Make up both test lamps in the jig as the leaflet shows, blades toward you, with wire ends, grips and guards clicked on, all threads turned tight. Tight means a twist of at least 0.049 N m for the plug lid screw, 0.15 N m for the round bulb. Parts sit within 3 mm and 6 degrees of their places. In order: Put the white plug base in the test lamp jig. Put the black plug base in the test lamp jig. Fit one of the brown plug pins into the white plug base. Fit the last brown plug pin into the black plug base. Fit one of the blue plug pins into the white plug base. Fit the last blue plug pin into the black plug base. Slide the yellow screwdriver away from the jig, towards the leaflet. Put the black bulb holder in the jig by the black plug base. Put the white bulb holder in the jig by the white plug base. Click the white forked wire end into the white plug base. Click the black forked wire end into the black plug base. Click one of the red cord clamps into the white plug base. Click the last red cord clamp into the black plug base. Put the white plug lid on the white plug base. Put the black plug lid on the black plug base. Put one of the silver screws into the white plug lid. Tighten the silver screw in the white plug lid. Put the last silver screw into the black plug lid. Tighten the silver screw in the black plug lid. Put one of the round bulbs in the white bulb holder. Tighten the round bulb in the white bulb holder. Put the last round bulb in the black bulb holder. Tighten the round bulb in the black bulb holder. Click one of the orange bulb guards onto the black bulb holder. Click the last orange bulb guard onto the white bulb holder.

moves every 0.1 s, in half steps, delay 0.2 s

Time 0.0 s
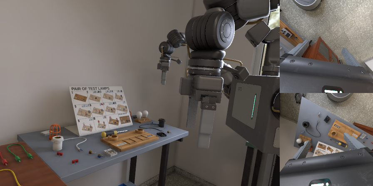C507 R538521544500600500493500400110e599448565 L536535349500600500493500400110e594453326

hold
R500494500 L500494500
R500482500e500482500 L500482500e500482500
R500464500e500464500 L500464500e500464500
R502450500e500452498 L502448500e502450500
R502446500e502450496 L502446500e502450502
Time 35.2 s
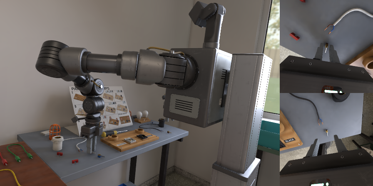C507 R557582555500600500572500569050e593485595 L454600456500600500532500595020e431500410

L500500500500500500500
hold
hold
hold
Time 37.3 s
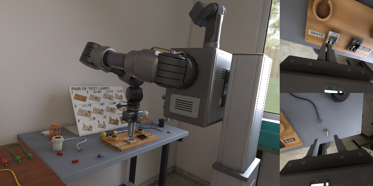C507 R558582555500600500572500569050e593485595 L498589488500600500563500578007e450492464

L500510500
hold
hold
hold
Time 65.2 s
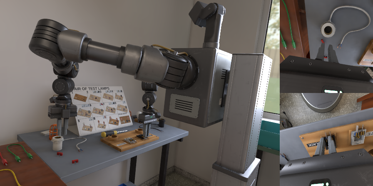C507 R518595509500600500433500426013e533482551 L422582452500600500577500564013e432486398

R491498491
R493504493
R498508498
R500510500
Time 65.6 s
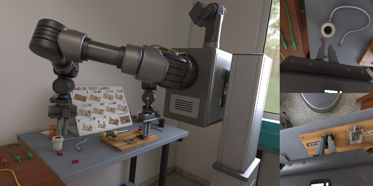C507 R517594508500600500433500426013e532481550 L422582453500600500577500564013e432486398

R500508500
R500504500
hold
hold
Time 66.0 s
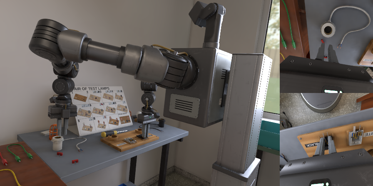C507 R517595508500600500433500426013e532483550 L422582453500600500577500564013e432486398

R506482513500522500500 L515502524500510500532
R512462532500548500500 L530502548500522500500
R526456566500578500500 L549502575500536500500
R539468594500598500500 L560504588500546500500
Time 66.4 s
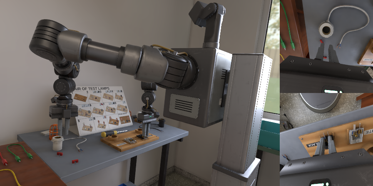C507 R517593509500600500426500433013e532482550 L424582455500600501580499560023e432486399

R545480608500610500500e581482591 L565506595500550500500e504492597
R544486612500614500500e589490592 L565506597500552500500
R545488610500612500500e601510595 L563504596500552500500
R547490611500612500500 L565504595500552500500
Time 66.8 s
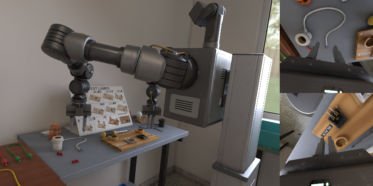C507 R525587528500600500400500495013e545477566 L435583473500600500594500533045e432486416

R547492611500612500500 L565504595502550500500
R544490612500612500500e612520568 L565506597502550500500
R544490612500612500500e615524561 L565506595500550500500
R544490612500614500500e611518548 L563508594500552500500
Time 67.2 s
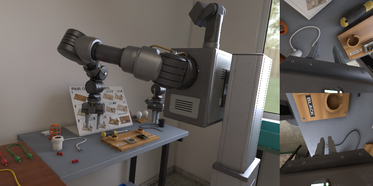C507 R535585553500600500432500574013e572479587 L449584494500600500600500493045e438485441

R545492610500612500500e593506530 L558512586502552500500
R541490606502612498500 L549516573502552500500
R537490593502612498500 L536522553502552500500
R529492576502608500500 L522526533500548500500
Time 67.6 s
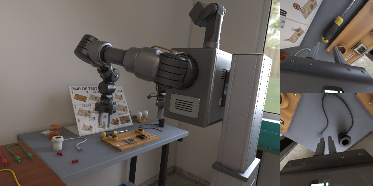C507 R543583573500600499495501600013e588482593 L460586510500600500592500462045e446486456

R521494555500592500500 L512526518500540500500
R514496536500566500500 L505518507500530500500
R506498517500536500500 L500512500502516500500
L498508498
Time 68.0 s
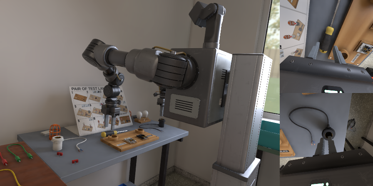C507 R548582587500600499560501580013e601484596 L464591517500600500576500435045e452488465

hold
L500500500500500500500
hold
hold
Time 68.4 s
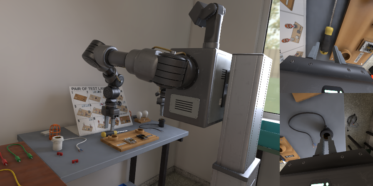C507 R549582588500600500568500573013e603484597 L464592516500600500573500432045e452489466

L500500500
R500498500
hold
hold
hold
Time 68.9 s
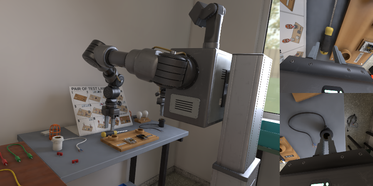C507 R549582588500600500568500574013e602484597 L464592517500600500573500432045e452489466

L500518502
L501534504
L502540502
L500530502
L498520500
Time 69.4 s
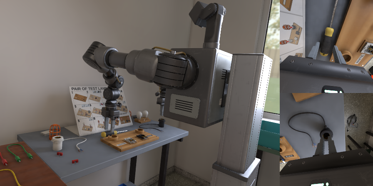C507 R549581588500600500568500574013e603484597 L464596517500600500573500432045e452492467

L500510500
L500504498
hold
hold
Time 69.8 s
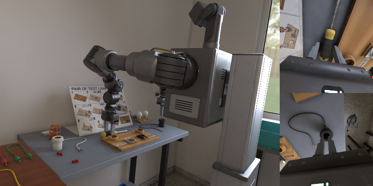C507 R549581588500600500568500574013e603484597 L464600517500600500573500432045e453495468

hold
L500500500500500500460
L500500500500500500460
L500500500500500500460
hold
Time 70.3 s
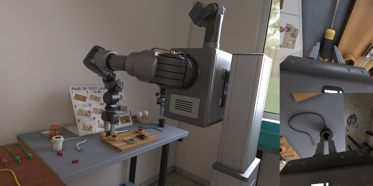C507 R549581588500600500568500574013e603484597 L464600517500600500573500432034e453495467

L496496503
L485490508
L472488513
L464492518
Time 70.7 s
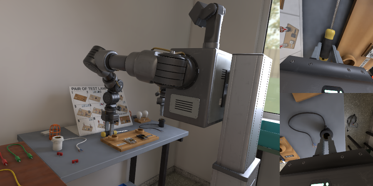C507 R549581588500600500568500574013e602484597 L464600518500600500573500432033e453495468

L464498518
L472504515
L483506508
L491506505
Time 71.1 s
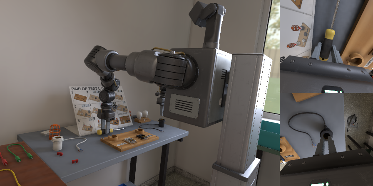C507 R549581588500600500568500574013e603484597 L457599521500600500573500432033e453495469

L498504502
hold
hold
L500500500
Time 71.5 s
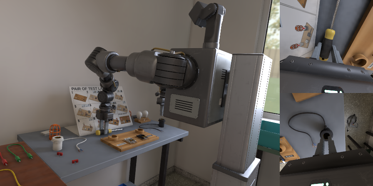C507 R549581588500600500568500574013e603484597 L455600522500600500573500432033e454497469

hold
L500500500500500500510
L500500500500500500508
hold
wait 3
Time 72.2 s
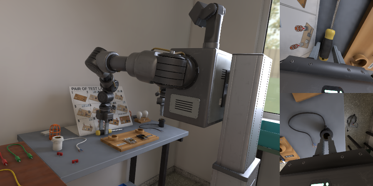C507 R549581588500600500568500574013e603484597 L455600522500600500573500432041e454497470

R500510500502500500540 L500472498500490500500
R500520500502502500540 L497444494500480500500
R500520498500500500540 L477430473500466500500
R500512498500500500540 L457438444500456500500
R498506500500500500527 L437454422500450500500e450462419
